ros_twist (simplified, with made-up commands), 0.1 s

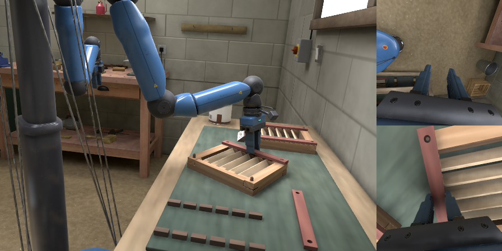R 473 -450 1002, 2 -14 -99, -99 -12 0, 28. L 313 504 1090, 16 20 -97, 76 60 25, 37. Base. Camera -377 -1051 1388, 63 72 -30, 76 -65 6

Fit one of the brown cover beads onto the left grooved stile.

right_twist: {linear: {x: 0.000, y: 0.000, z: 0.000}, angular: {x: 0.00, y: 0.00, z: 0.00}}
right_gripper: {position: 0.000}
left_twist: {linear: {x: 0.000, y: 0.000, z: 0.000}, angular: {x: 0.00, y: 0.00, z: 0.00}}
left_gripper: {position: 0.037}
cmd_vel: {linear: {x: 0.000, y: 0.000}, angular: {z: 0.00}}
